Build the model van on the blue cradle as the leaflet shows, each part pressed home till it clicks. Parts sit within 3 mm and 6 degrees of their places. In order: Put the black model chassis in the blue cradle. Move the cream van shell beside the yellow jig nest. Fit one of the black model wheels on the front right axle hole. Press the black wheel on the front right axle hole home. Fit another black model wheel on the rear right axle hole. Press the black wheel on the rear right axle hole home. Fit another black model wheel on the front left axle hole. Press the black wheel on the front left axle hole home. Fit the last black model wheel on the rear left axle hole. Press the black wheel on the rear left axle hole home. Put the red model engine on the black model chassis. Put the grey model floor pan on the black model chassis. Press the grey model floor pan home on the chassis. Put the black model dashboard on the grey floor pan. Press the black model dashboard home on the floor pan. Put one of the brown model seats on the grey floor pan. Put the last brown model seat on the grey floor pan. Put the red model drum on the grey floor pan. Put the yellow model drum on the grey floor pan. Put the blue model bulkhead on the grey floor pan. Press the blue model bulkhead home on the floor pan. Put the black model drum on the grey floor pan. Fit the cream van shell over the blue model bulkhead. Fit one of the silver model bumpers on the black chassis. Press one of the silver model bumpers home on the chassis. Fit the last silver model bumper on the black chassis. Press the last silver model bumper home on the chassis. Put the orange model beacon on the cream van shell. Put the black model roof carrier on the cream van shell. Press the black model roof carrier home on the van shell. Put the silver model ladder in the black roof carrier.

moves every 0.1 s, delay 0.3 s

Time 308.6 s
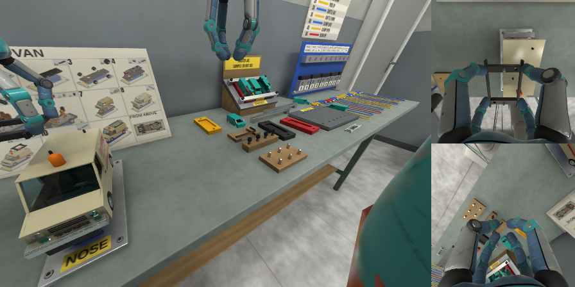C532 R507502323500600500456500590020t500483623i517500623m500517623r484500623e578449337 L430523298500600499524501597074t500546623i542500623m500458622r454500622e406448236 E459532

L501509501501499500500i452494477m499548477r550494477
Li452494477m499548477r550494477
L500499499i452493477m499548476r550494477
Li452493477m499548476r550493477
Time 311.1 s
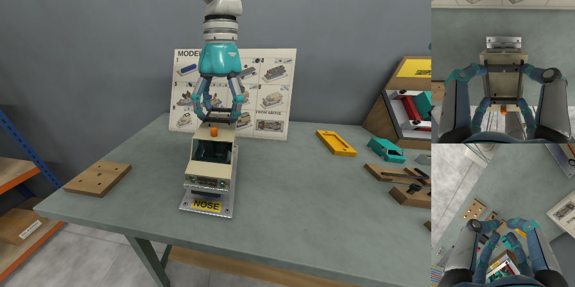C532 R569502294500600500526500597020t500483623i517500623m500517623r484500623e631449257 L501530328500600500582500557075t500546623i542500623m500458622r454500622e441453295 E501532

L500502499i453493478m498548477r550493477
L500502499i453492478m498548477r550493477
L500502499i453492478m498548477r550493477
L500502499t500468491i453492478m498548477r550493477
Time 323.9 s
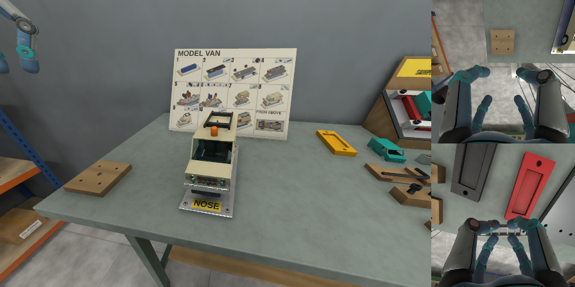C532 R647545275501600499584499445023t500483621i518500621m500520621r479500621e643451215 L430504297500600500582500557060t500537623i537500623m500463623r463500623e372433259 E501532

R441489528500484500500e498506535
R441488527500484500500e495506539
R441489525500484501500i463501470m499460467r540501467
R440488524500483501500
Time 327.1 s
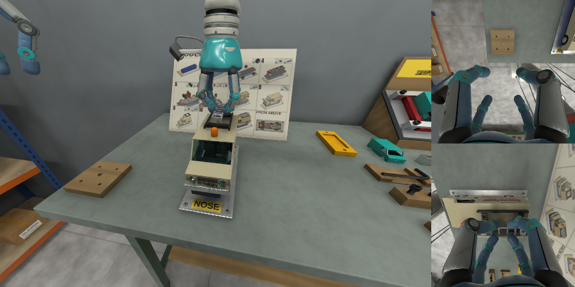C532 R502528327499600499582501557023t500483621i518500621m500520621r479500621e566465295 L430505297500600500582500557060t500537623i537500623m500463623r463500623e372433258 E501532

Ri463502471m498460465r540502464
Ri463502471m498460465r540502464
R500499499500500498500i464502471m498460465r540502464
R500500499500500497500i464502472m498460466r540502465
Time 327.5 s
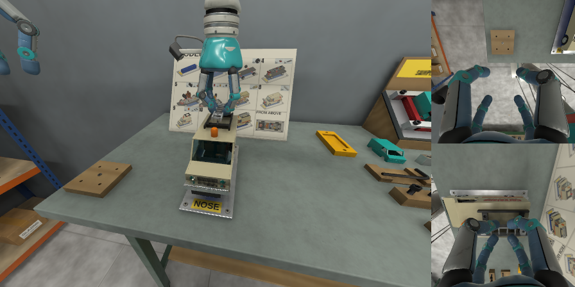C532 R502528327499600499582501557023t500483621i518500621m500520621r479500621e566465295 L430505297500600500582500557060t500537623i537500623m500463623r463500623e372433258 E501532

R499500499499501496500i464502472m498460466r540502465
R500500499499501496500i464502472m498460465r540502465
R500501499500501497500t499526483i464502472m498460465r540502465
R500502499i464502472m498460465r540502464
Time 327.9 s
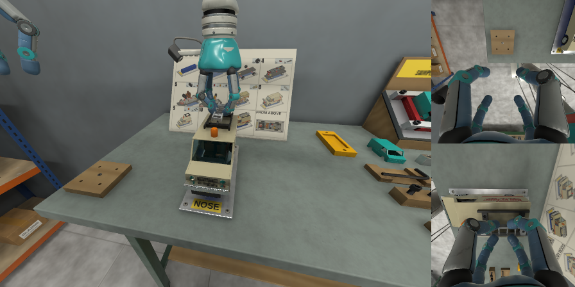C532 R502528327503600498583498556023t500483621i518500621m500520621r479500621e563465295 L430505297500600500582500557060t500537623i537500623m500463623r463500623e372433258 E501532

R500502499i464502472m498460465r540502464
R500502499i464502472m498460465r540502464
R500502499t499526483i464502472m498460465r540502464
R500502499t499526483i464502472m498460465r540502464
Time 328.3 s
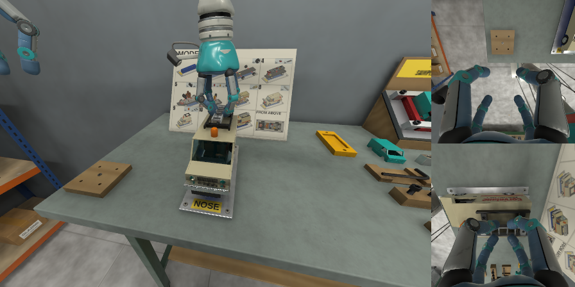C532 R502530327506600498583496555024t500483621i518500621m500520621r479500621e562465295 L430505297500600500582500557060t500537623i537500623m500463623r463500623e372433258 E501532

R500502499t499526483i464502472m498460465r540502464
R500502499t499526483i464502472m498460465r540502464
Rt499526483i464502472m498460464r540502463
Rt499526483i464502472m498460464r540502464
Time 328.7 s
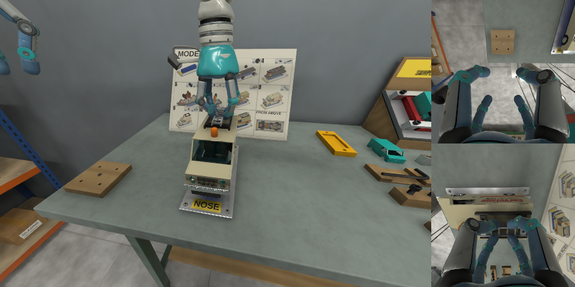C532 R502531327506600498583496555024t500483621i518500621m500520621r479500621e562466295 L430505297500600500582500557060t500537623i537500623m500463623r463500623e372433258 E501532

Rt499526483i464502472m498460464r540502464
Rt499526483i464502473m498460465r540502464
Rt499526483i464502472m498460464r540502463
R500501499t499526483i464502472m498460464r540502463
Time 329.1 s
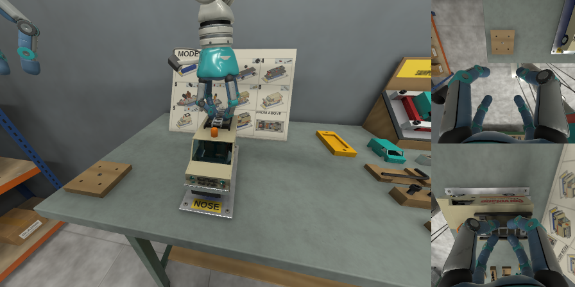C532 R502532327506600498583496555024t500483621i518500621m500520621r479500621e562466295 L430505297500600500582500557060t500537623i537500623m500463623r463500623e372433258 E501532

R500504499t499526483i464502473m498460464r540502464
R500506499i464502473m498460465r540502465
R500509499t499525483i464503473m498460464r540502464
R500511499t499525483i465503473m498460464r540502464
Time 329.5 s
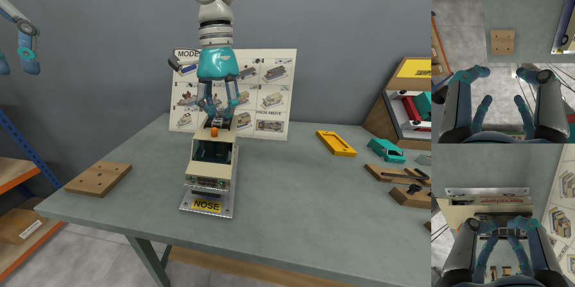C532 R502532327506600498583496555024t500483621i518500621m500520621r479500621e562466295 L430505297500600500582500557060t500537623i537500623m500463623r463500623e372433259 E501532

R500513499i465503473m498460465r540502463
R500514499t500528480i462500468m500461468r538500469e498505500
hold
hold
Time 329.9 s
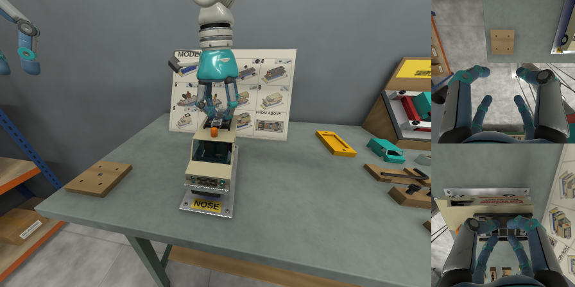C532 R501532327505600499583496555023t500483621i518500620m500519621r480500620e562467295 L430505297500600500582499557060t500537623i537500623m500463623r463500623e372433259 E501532

hold
R500506499t500515492i478500488m500477488r523500488
R500500499t500500501i499500500m500499500r501500500
R500500499t500499500i501500500m500501500r499500500
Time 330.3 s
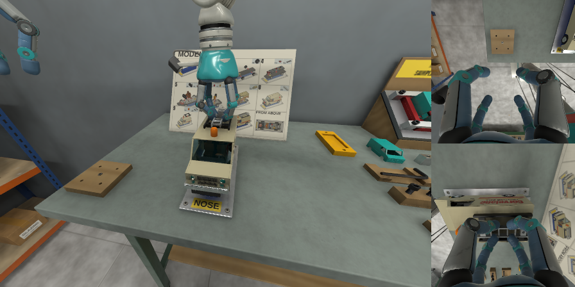C532 R501532328505600499583496555023t500484620i517500620m500519621r480500620e561466295 L430505297500600500582499557060t500537623i537500623m500463623r463500623e372433259 E501532

Rt500499499m500501499r499500499
Ri500500499
hold
R500500499i499500500m500499500r501500500
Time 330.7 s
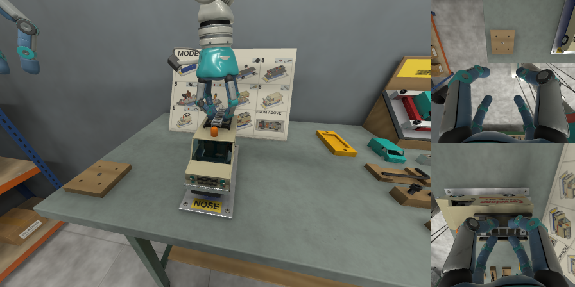C532 R502532327506600498583496555028t500481621i520500621m500522622r477500621e562466295 L430505297500600500582500557060t500537623i537500623m500463623r463500623e372433258 E501532

hold
R501498499t500495501i505500501m500504501r496500501
R503487497t500481502i518500502m500516501r484500501
R508476495500498500500t500468502i531500502m500528501r471500501
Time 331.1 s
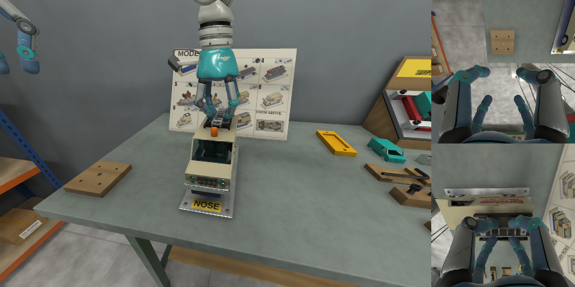C532 R502532327506600498583496555029t500481620i520500621m500523621r477500621e562466295 L430505297500600500582500557060t500537623i537500623m500463623r463500623e372433258 E501532

R522472489500495500500t500468501i535500500m500530501r470500501
R536475482499491501500t500475500i527500500m500526500r474500500
R549478477499487501500t500487500r486500500e557482492
R556481473499484502500t500495500i506500500
